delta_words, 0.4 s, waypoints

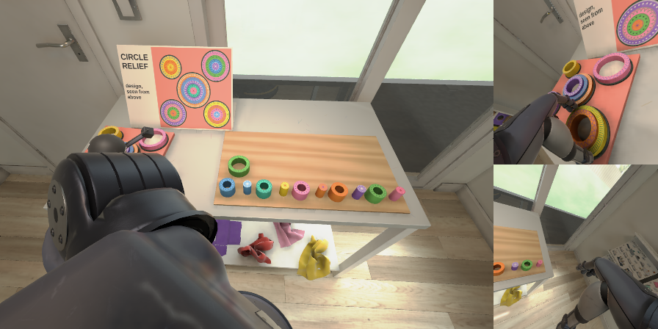R 405 262 143, 0 100 0, 76 0 66, 96, tips 15 -12 123, 21 106 124, 4 106 125, -13 107 122, -28 104 102. L -378 555 403, -1 100 -1, 73 0 -68, 85, tips 15 3 125, 24 -97 125, 6 -96 125, -10 -41 60, -22 -41 54. Base. Head 49 52. Camera 610, 0 79 62, 100 0 0

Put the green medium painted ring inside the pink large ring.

R right 0 L right 16 up 20 away 8 cw 3 open 1t500500500i500499500m500499500r500501505l500501504 B500500500
